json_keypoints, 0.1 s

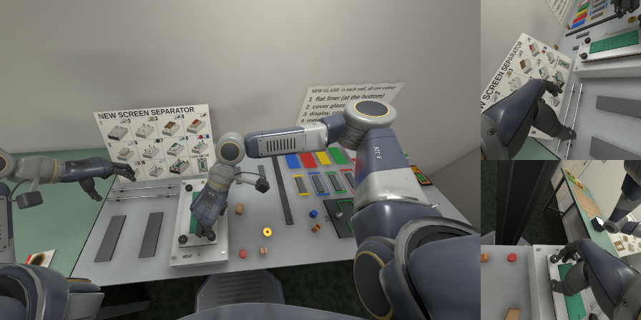R 264 51 142, 1 2 -100, -79 61 0, 46, tips 15 16 124, 23 77 125, 6 77 125, -10 40 66, -21 39 60. L 393 360 172, 0 0 -100, -65 76 0, 86, tips 15 4 125, 23 -97 126, 7 -97 125, -10 -40 66, -22 -39 60. Base. Head -6 52. Camera 108 -6 621, 62 -6 -78, -10 -99 0
{"right": {"points": [262.2, 48.3, 261.8, 289.8, 30.7, 141.7, 237.5, 70.8, 141.9], "thumb": [14.7, 16.3, 124.2], "index": [23.3, 77.1, 125.5], "middle": [6.4, 77.3, 125.2], "ring": [-9.7, 40.4, 66.3], "little": [-21.3, 39.1, 59.9]}, "left": {"points": [393.2, 360.5, 291.9, 358.6, 400.7, 171.8, 427.3, 319.5, 171.9], "thumb": [15.3, 4.2, 124.7], "index": [23.3, -97.2, 125.7], "middle": [6.8, -97.2, 125.3], "ring": [-9.8, -40.1, 66.4], "little": [-21.6, -39.1, 59.9]}, "base": [0.0, 0.0, 0.000], "head": [-0.101, 0.900]}

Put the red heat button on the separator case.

{"right": {"points": [253.5, 39.1, 260.4, 283.5, 24.8, 140.4, 225.4, 56.4, 140.4], "thumb": [14.7, 16.2, 124.2], "index": [23.3, 76.9, 125.5], "middle": [6.7, 77.7, 125.6], "ring": [-9.7, 40.2, 66.8], "little": [-21.3, 39.1, 60.3]}, "left": {"points": [393.4, 360.6, 292.3, 358.8, 400.7, 172.3, 427.2, 319.8, 172.3], "thumb": [15.4, 4.1, 124.7], "index": [23.3, -97.3, 125.7], "middle": [6.9, -96.5, 125.2], "ring": [-9.9, -40.1, 66.5], "little": [-21.4, -39.1, 60.0]}, "base": [-0.1, 0.0, 0.000]}
